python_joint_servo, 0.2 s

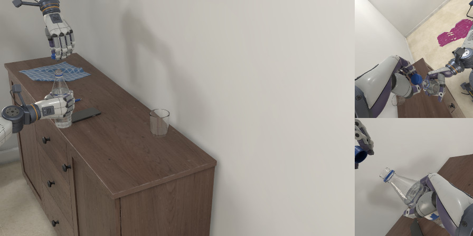R joints -15 13 -34 121 109 27 -21, 464 -30 215, 68 74 2, 74 -68 4, 37, tips 14 7 126, 20 63 124, 4 55 126, -13 59 122, -29 71 109. L joints 129 21 -121 107 -38 35 148, 439 -50 370, 0 0 -100, -3 100 0, 24, tips 16 -27 124, 21 -68 125, 4 -64 126, -12 -60 122, -28 -62 109. Torso joints 775. Camera -20 -1519 882, 49 75 -44, 85 -53 3
right.servo_j([-0.262, 0.226, -0.592, 2.111, 1.905, 0.475, -0.375])
right.gripper.move(0.037)
right.move_thumb(0.014, 0.007, 0.126)
right.move_index(0.020, 0.063, 0.124)
right.move_middle(0.004, 0.055, 0.126)
right.move_ring(-0.013, 0.059, 0.122)
right.move_little(-0.029, 0.071, 0.109)
left.servo_j([2.252, 0.371, -2.108, 1.867, -0.655, 0.605, 2.590])
left.gripper.move(0.024)
left.move_thumb(0.016, -0.027, 0.124)
left.move_index(0.021, -0.068, 0.125)
left.move_middle(0.004, -0.064, 0.126)
left.move_ring(-0.012, -0.060, 0.122)
left.move_little(-0.028, -0.062, 0.109)
torso.move(0.775)

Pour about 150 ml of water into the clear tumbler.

right.servo_j([-0.254, 0.229, -0.593, 2.110, 1.927, 0.486, -0.394])
right.gripper.move(0.022)
right.move_thumb(0.013, 0.029, 0.126)
right.move_index(0.020, 0.052, 0.121)
right.move_middle(0.004, 0.050, 0.124)
right.move_ring(-0.012, 0.054, 0.121)
right.move_little(-0.029, 0.067, 0.109)
left.servo_j([2.252, 0.372, -2.108, 1.869, -0.655, 0.604, 2.590])
left.gripper.move(0.009)
left.move_thumb(0.017, -0.034, 0.123)
left.move_index(0.020, -0.062, 0.124)
left.move_middle(0.004, -0.062, 0.124)
left.move_ring(-0.013, -0.060, 0.122)
left.move_little(-0.027, -0.062, 0.109)
